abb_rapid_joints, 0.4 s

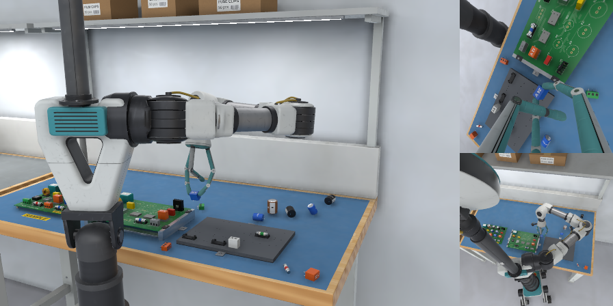R joints 81 62 -82 114 -78 97 -105, 342 -207 117, -31 9 -95, 88 -36 -32, 51, tips 0 53 154, 20 10 202, -19 9 201. Torso joints 378. Base. Camera -1045 -452 599, 97 9 -25, 8 -100 -2
MoveAbsJ [80.5,61.6,-82.4,114.0,-78.4,97.5,-104.8], vmax, fine, tool0;
g_MoveTo 51.3;
Set_thumb [0.0,53.3,154.0];
Set_index [19.9,9.9,201.9];
Set_middle [-18.5,9.1,201.4];
Set_torso [377.9];
Set_base [0.0,0.0,0.0];

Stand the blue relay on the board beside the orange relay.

MoveAbsJ [76.0,46.8,-83.4,105.4,-68.0,94.7,-100.9], vmax, fine, tool0;
g_MoveTo 36.4;
Set_thumb [0.0,53.3,153.9];
Set_index [14.5,8.8,200.9];
Set_middle [-13.0,8.1,200.2];
Set_base [0.1,0.0,0.0];
